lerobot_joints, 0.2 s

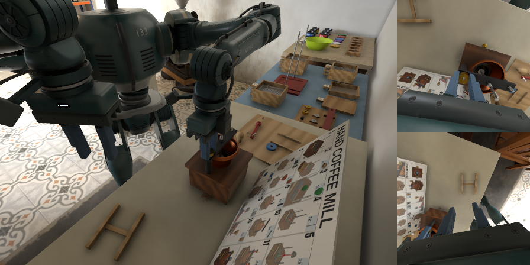R joints 108 27 -89 83 -75 101 87, 496 -118 273, 0 -1 -100, -50 -86 1, 40. L joints 106 28 -103 90 104 -85 93, 488 107 175, -1 0 -100, -54 84 1, 22. Torso joints 356. Base. Camera 804 -62 512, -72 32 -62, 42 91 -2
{"right_j1.pos": 107.6, "right_j2.pos": 27.2, "right_j3.pos": -88.7, "right_j4.pos": 82.7, "right_j5.pos": -75.5, "right_j6.pos": 101.5, "right_j7.pos": 87.3, "right_grip.pos": 36, "left_j1.pos": 105.8, "left_j2.pos": 27.7, "left_j3.pos": -102.6, "left_j4.pos": 89.8, "left_j5.pos": 104.5, "left_j6.pos": -85.4, "left_j7.pos": 92.6, "left_grip.pos": 20, "t1.pos": 356.1, "forward.pos": 0.0, "left.pos": 0.0, "turn_left.pos": 0.0}

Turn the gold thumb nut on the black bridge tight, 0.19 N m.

{"right_j1.pos": 107.7, "right_j2.pos": 27.1, "right_j3.pos": -88.7, "right_j4.pos": 82.4, "right_j5.pos": -75.4, "right_j6.pos": 101.6, "right_j7.pos": 87.2, "right_grip.pos": 36, "left_j1.pos": 104.4, "left_j2.pos": 27.6, "left_j3.pos": -101.0, "left_j4.pos": 89.6, "left_j5.pos": 103.0, "left_j6.pos": -86.5, "left_j7.pos": 65.1, "left_grip.pos": 0, "t1.pos": 355.0, "forward.pos": 0.0, "left.pos": -0.1, "turn_left.pos": 0.0}
